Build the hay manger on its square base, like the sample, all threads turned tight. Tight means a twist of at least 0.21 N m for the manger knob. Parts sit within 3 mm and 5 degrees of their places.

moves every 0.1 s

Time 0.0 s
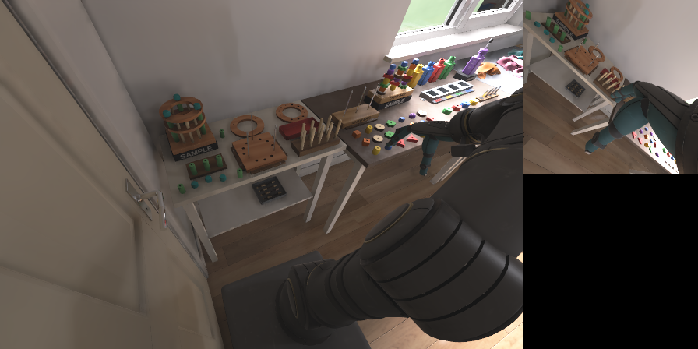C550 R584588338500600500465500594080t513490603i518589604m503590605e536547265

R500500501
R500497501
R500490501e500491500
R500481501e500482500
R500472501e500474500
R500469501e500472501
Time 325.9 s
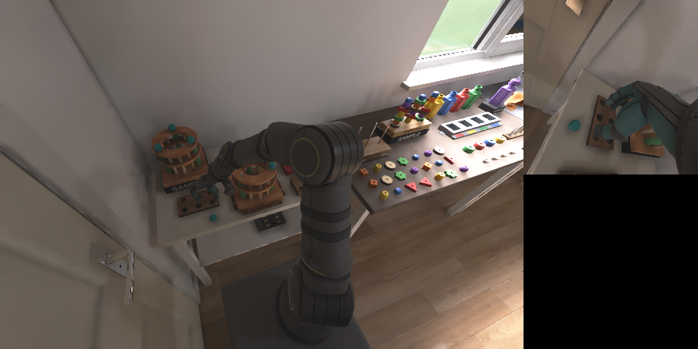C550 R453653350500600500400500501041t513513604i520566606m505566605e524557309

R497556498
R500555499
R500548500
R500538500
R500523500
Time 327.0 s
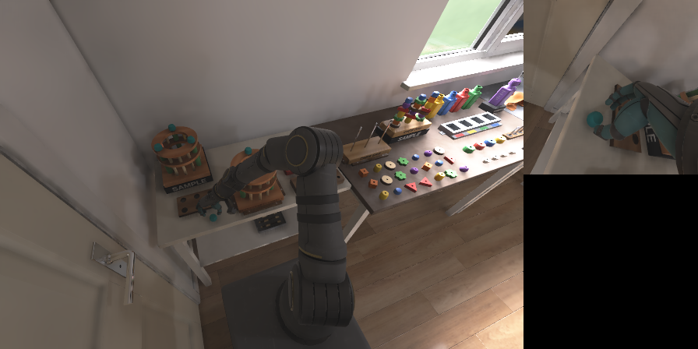C550 R453675350500600500400500501040t513513604i520565606m505566605e524571324

R502519499t500507499i500496499m500497499
R501520500t500501500i500499500m500499500
R501515500m500498500
Rt500498500
hold
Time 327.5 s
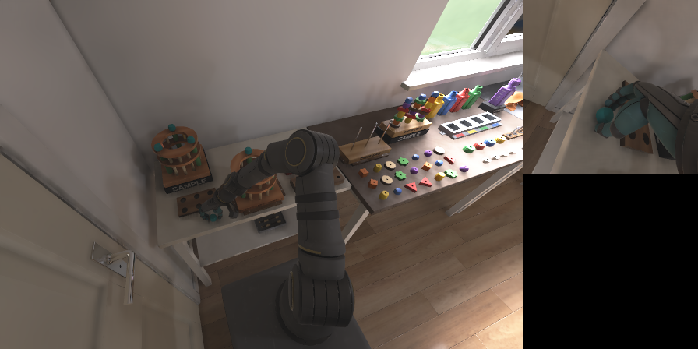C550 R453682349500600500400500499035t513516605i520563606m505563605e524576327

R500500500t500503500i500496500m500498500
Rt500505500i500494500m500496500
Ri500494499m500496500
Rt500504500i500494500m500496500
Rt500504500i500495500m500496500
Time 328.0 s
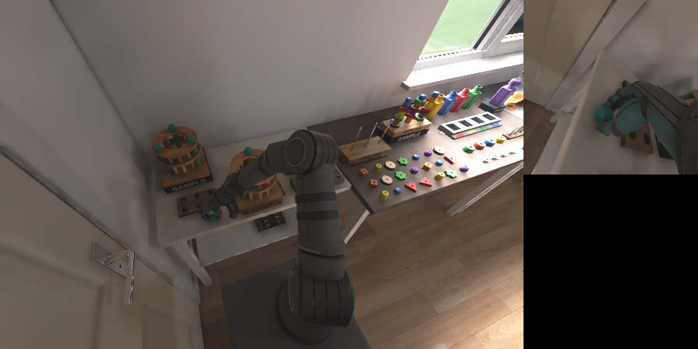C550 R453682349500600500400500499026t513520604i520557605m505559605e524576328

Rt500504500i500495500m500496500
Rt500499500i500501500m500496500
Rm500495500
Rt500505499i500496499m500499500
Rt501511498i500493499m500499499
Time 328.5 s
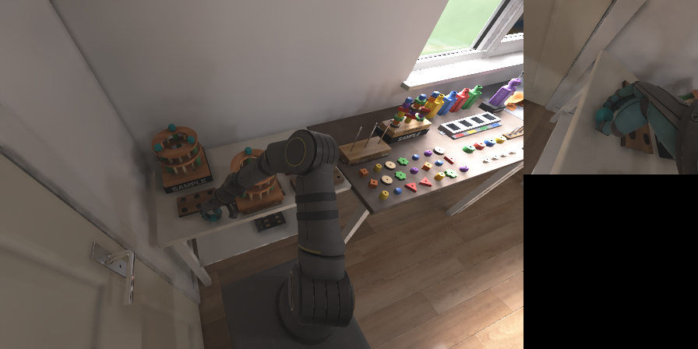C550 R453682349500600500400500499023t513519605i520556606m505554606e524576328

Rt501510498i500495499m500500499
Ri499495499m500498499
hold
Rt501508498i499494498m500497499
hold
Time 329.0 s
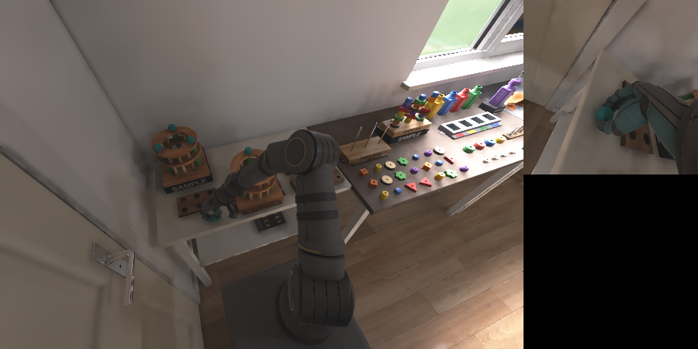C550 R453682349500600500400500499021t512522604i520555606m505555605e524576328

Rt501509498
hold
R501494500
R501485500
R501470501t502510498
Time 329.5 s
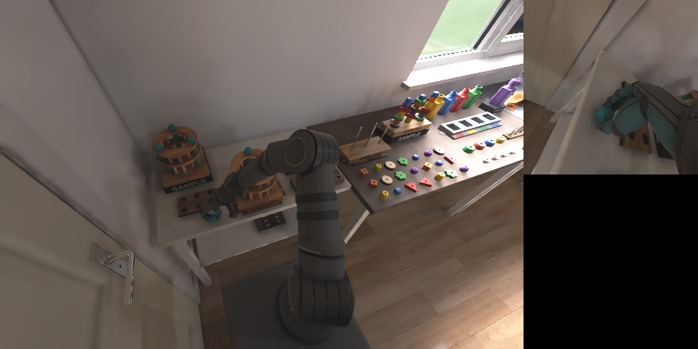C550 R453680349500600500400500499020t512522604i521555605m505555605e525575327

R501453501i499493499
R504440504m500497499
R509433507i498493498
R515437512500496500500t502511497i498492497m500496498
R519448516500489500500
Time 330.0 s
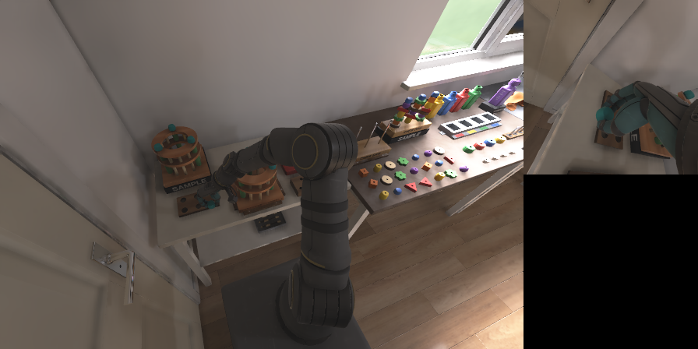C550 R455658352500600500400500499020t513522604i520555606m505555605e526561314

R522460518500482500500
R524470520499478500500m500497499
R527475523499476500500
R530479526500475500500
R533481528500475500500
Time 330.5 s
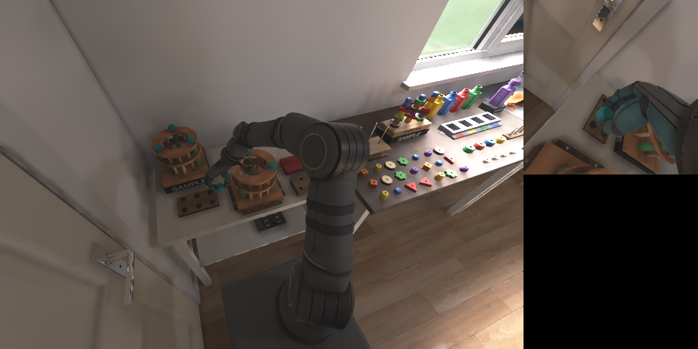C550 R465644360500600500405500470020t513522604i520555605m505554604e529561314

R534481529500475500500
R533482528500475500500
R530484526500476500500
R525491521500481499500
R518500515500487499500
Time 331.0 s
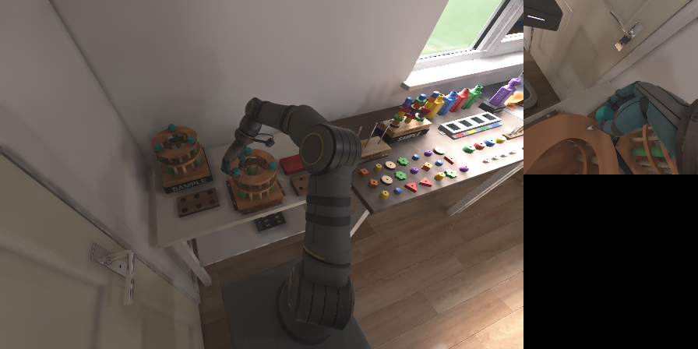C550 R477638371499600500420500440020t513522604i520555605m505554604e531569322

R511506509
hold
R503503501500499500500
R501500500
hold
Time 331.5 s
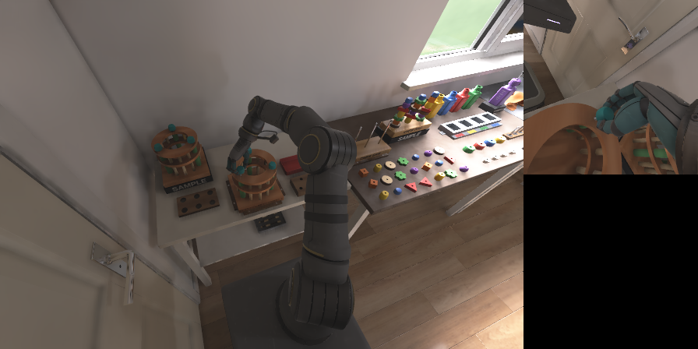C550 R480639373500600500424500435020t513522604i520555605m505554604e530571324

hold
R499501500
R499503499
R499504499
R500504500
R500503500
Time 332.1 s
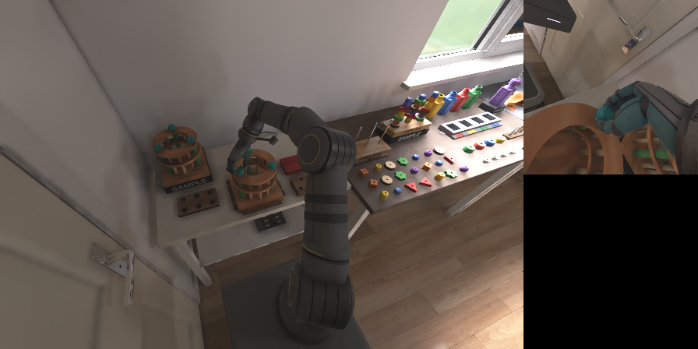C550 R480640373500600500424500435020t513522604i520555605m505554604e530572324

R501503500
R500503500
R501503500
hold
hold
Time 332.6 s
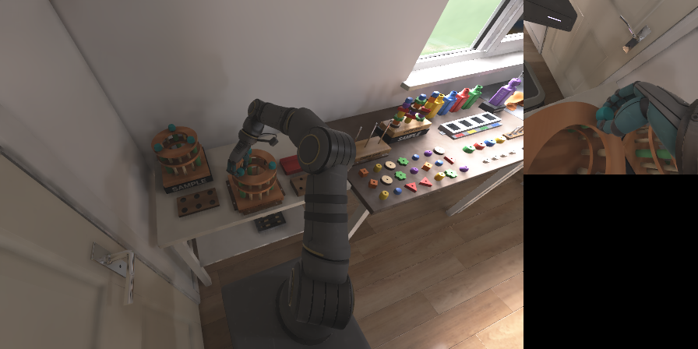C550 R480642373500600500424500435020t513522604i520555605m505554604e531572325

R500500500
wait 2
R500502500t501512497i499492498
R500505500500503500500
R501505500500516500500
R501503500500532500500
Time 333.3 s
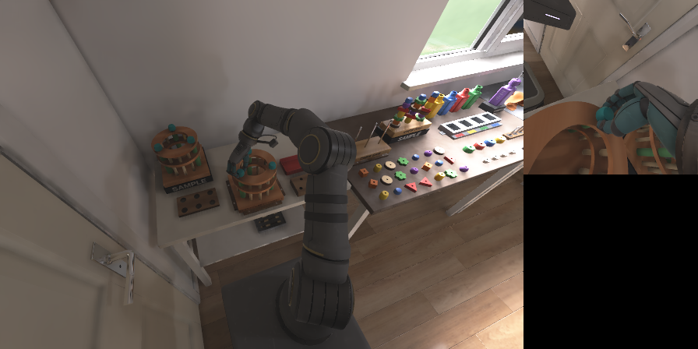C550 R480643373500600500423500436020t512522604i520555606m505554605e531572324

R500500500500549500500
R500499500500560500500e505462460
R500499500500567501500
R500499500500570501500t504513497
R501500500500571500500
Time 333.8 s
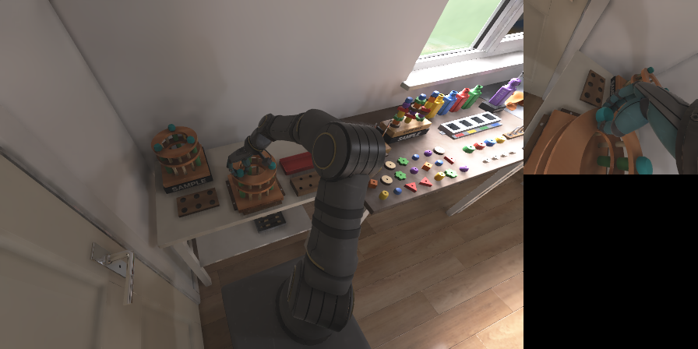C550 R480643373500600500400500504020t511521604i520554605m505554604e533558309

R501500500500569500500
R501500499500560500500
R500500499500548500500
R500500499500539500500
R499500500500535500500
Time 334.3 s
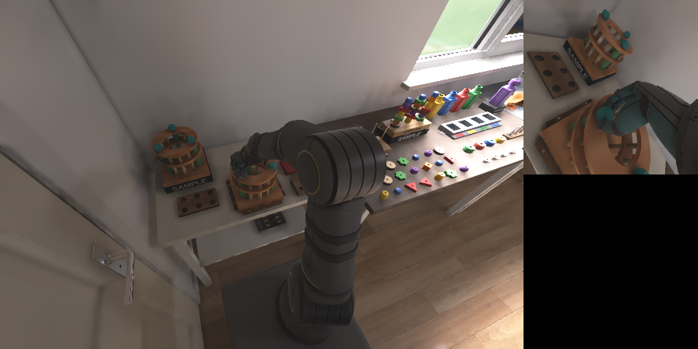C550 R480643373500600499442501582020t512522604i521555606m505555605e523550295

R499500499500533500500
R499500500500533500500i498491497e470500484
R499500500501533500500
R499500500501533499500
R499499500501539499500
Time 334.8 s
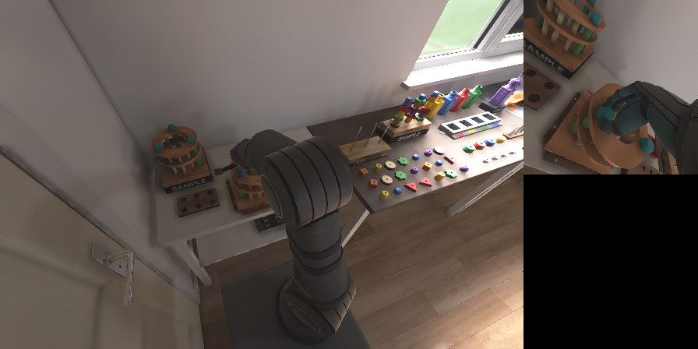C550 R480643373499600499486501599020t511523604i520555605m505555605e511550289

R499499501500550499500t505511497e458512492
R499499501500562498500
R499499501501568498500
R499499501501571498500
R499499501501571498500
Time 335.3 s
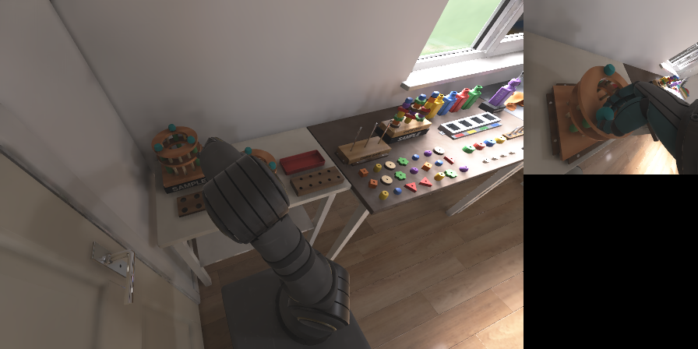C550 R481643373499600500563501578020t512522604i520555605m505554604e493557288

R499499500500571499500
R498499500499571499500
R498499500499567499500
R498499501499561499500
R499499500499547499500t503507499i499496499m500499500
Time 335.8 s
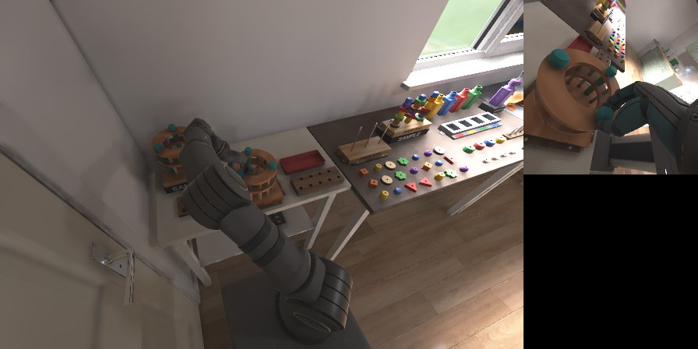C550 R481643373499600501600501492020t512522604i520555605m505555605e481574302

R499499500499529500500t500499500i500499500m500499500
R499499500499514500500i500501500m500501500
R499499501499504500500t500498500
R500500500499491500500t501498500i500502500m500502500
R500500500500475500500t501497500i500502500m500502500
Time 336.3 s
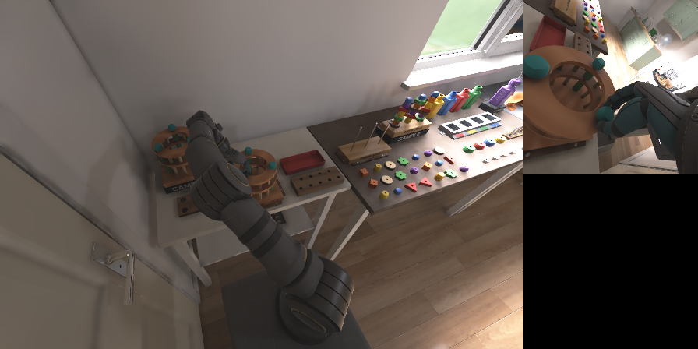C550 R480643373500600500595500469025t512520604i520557606m505557605e482579307

R500499500500457500500t500494500i500508500m500507500
R500499500500443499500t500495500m500508500
R501499500500434499500i500505500
R501499500500430499500m500502500
R501500500500428500500
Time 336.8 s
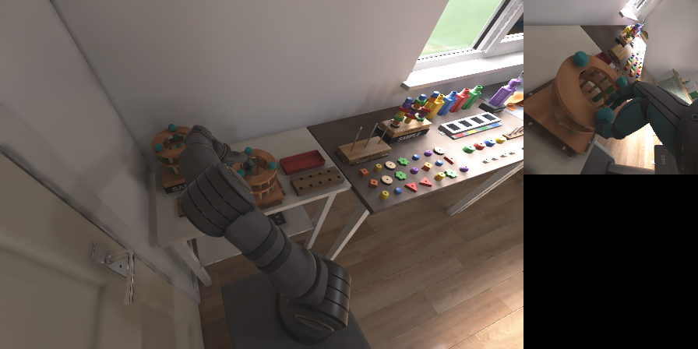C550 R481643373500600500590500543038t512514604i520565606m505565605e485565293

R500500500500428500500
R500501499500428500500
R499501499500428501500
R499501499500435501500
R500499500501447501500
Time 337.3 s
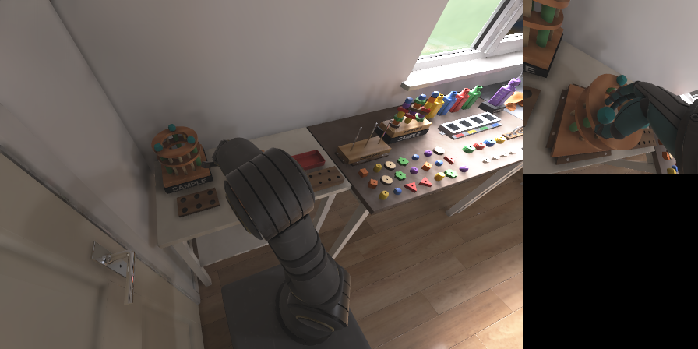C550 R480644373500600499512501599038t512514604i520565606m505565605e504552287

R501498501501458501500
R501498501501465501500
R501498502501467500500
R501499502501467500500e530500515
R501499502500466500500
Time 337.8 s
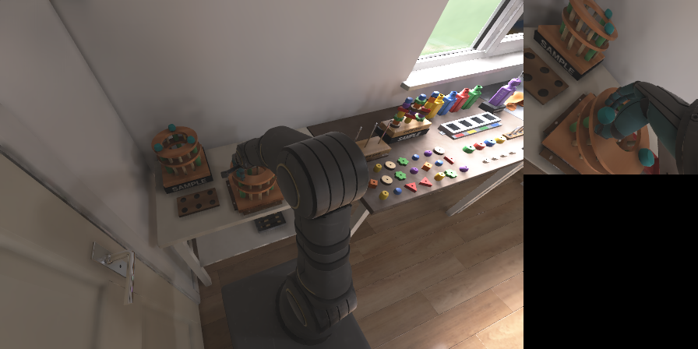C550 R480643373501600500460501591038t512514604i520565606m505565605e518550292

R500499501500465500500
R500498501500463501500
R499498501500454501500
R499498502500443502500
R500498502500434502500
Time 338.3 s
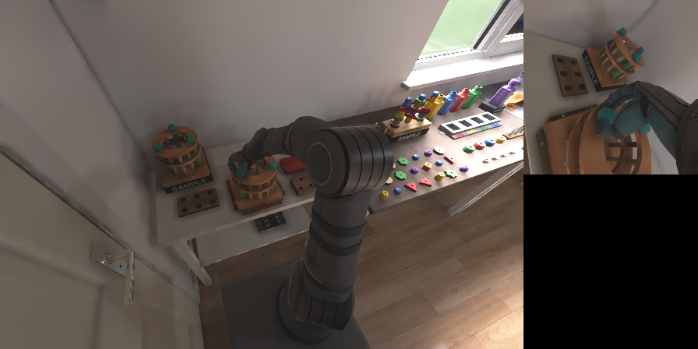C550 R480643373501600499416501554038t512514604i520565606m505565605e530553302

R501499502500429502500e517531546
R502500501501428501500
R502501500501428500500
R502501500500428500500
R502501500500429499500
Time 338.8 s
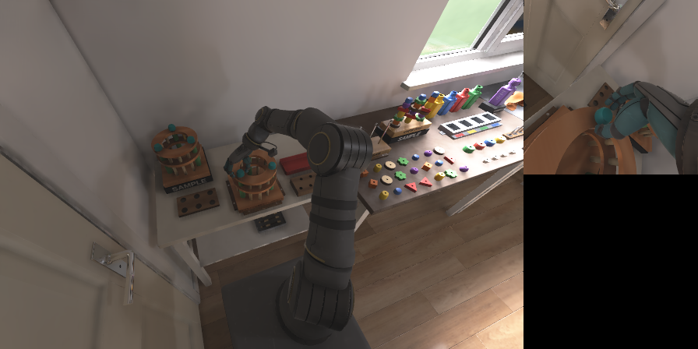C550 R480643373499600501409500458038t512514604i520565606m505565605e533567320

R501500500499434499500
R501500500500443499500
R501500500499461499500
hold
R501499499500492500500
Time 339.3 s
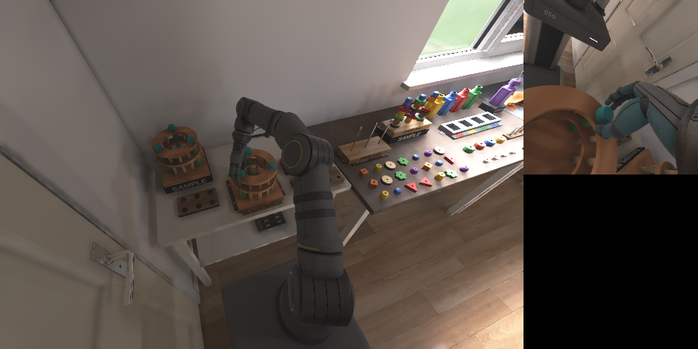C550 R480643373500600500460500408038t512514604i520565606m505565605e523581330

R500499499500498500500
hold
hold
R500500500500501500500t500505500i500494500m500495500
R500501500500502500500
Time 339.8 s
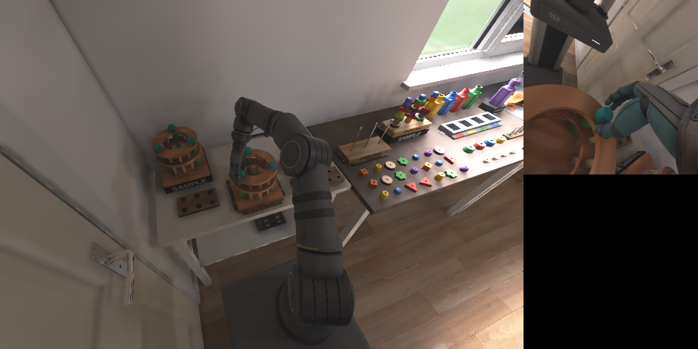C550 R480643373500600500462500408038t512514604i520565606m505565605e523581330

R500500500500504500500t500505500i500494500m500495500
R500500500500504500500t500504500i500493500m500495500
R501500500500504500500t500504500i500493500m500495500
R501500500500505500500t500499500i500493499m500495500
R501500500500507500500i500498499m500495500
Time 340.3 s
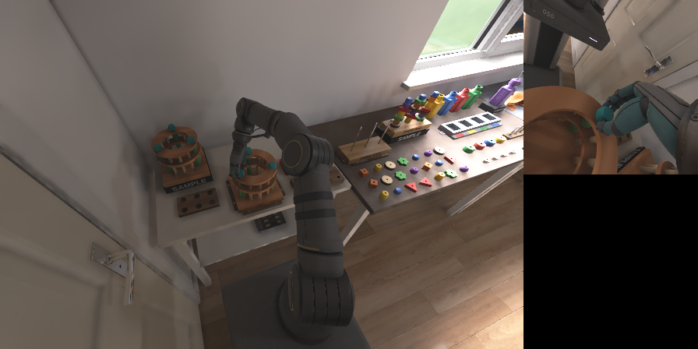C550 R480643373500600500457500410023t512519605i521555606m505556605e524580330

R501500500500511500500m500495500
R501499501500523500500t501501500i499498500m500499500
R501499501500536500500t501506499i499496499m500498499
R500499501500550500500t501511498i499493499m500496498
R500499501500560500500t501513497i499492498m500493497
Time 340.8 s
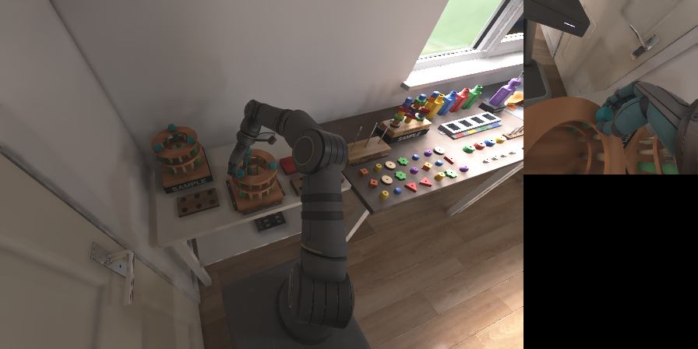C550 R480643373500600500428500431021t512520604i521554606m506554606e530574326

R500499501500567500500
R501499501500570501500t501508498i499495498m499496498
R501499500500570501500t501509498
R501499500500570500500t502511498m499496498
R502500500500570500500t502512497i498495498m500495498
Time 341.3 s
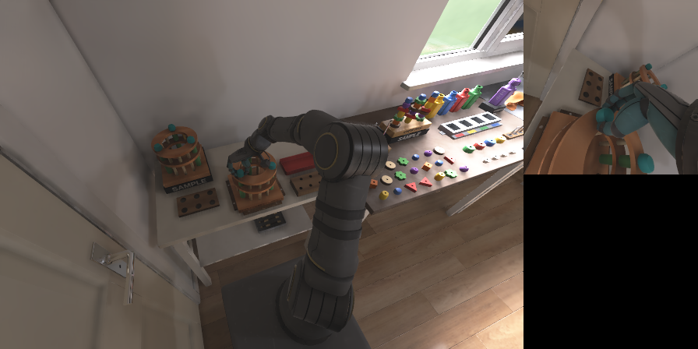C550 R480643373500600499402500519020t511520604i521552605m505554605e533557309

R502500500500568499500t503512497
R502500500501558500500
R501499500501546500500i499493498m500493498
R500499500501537500500t502510498i499492498
R500499500500532500500
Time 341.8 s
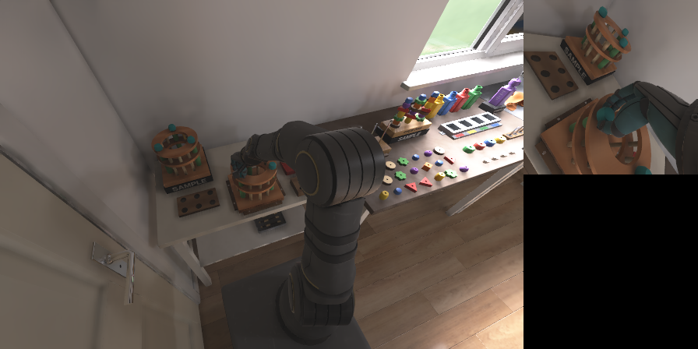C550 R480644373500600499445501584020t512521604i520554605m505555605e522550295

R499499499500531500500
R500500499500532500500e470500484
R500500499500533499500
R500499500501534499500
R500499501501540498500
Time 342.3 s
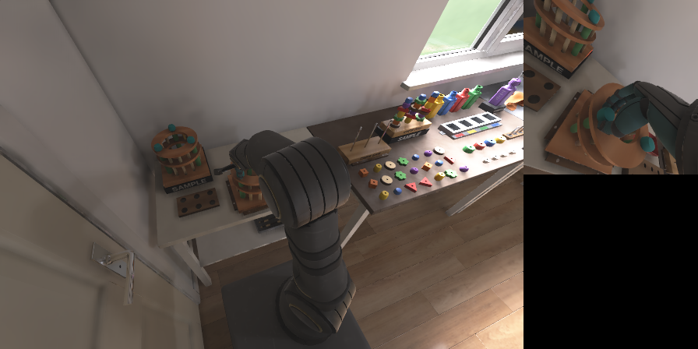C550 R480644372498600499488501599020t511522604i520553605m505555606e510550288

R500499501501551498500e457513492
R500499501500561498500
R500499501501567498500
R499499500500569498500
R499499500500569498500
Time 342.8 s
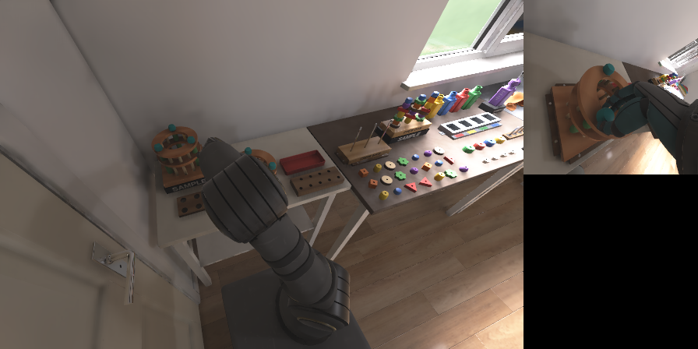C550 R481644373498600500565501576020t512521604i520553605m505554605e493558288

R498499500500569498500
R498499500499569499500
R498499500499566499500
R498499500499560499500
R498499500499546499500t502505499i499497499m500496498
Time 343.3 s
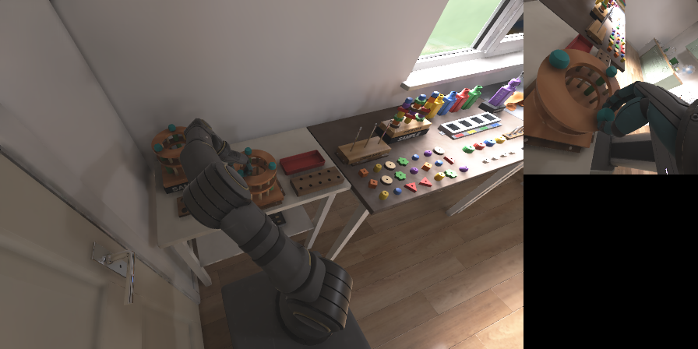C550 R481644373499600501600501492020t511521604i520553605m505555606e481574302

R498499500499529499500t500499500i500499500m500499500
Rt500498500i500501500m500500499
R498499500499503500500t500497500i500501500m500500499
R498500500499490500500t500497500i500502499m500501499
R499500499499474500500t500497500i500502500m500501500
